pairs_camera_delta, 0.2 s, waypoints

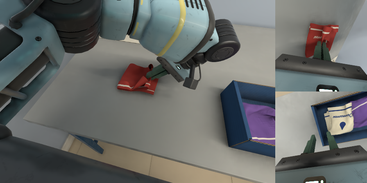R 541 57 235, -1 57 83, -97 -20 13, 35. L 46 -54 434, -67 29 68, -70 -55 -46, 3. Base. Head 14 55. Camera 363, 0 -57 -82

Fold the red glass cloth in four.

R: position x=+0 y=+0 z=+0 | L: position x=+6 y=+7 z=+7 rotation rx=+0.1 ry=+0.1 rz=+0.1 grip=-2 | base forward=+0 left=+0 turn_left=+0.0
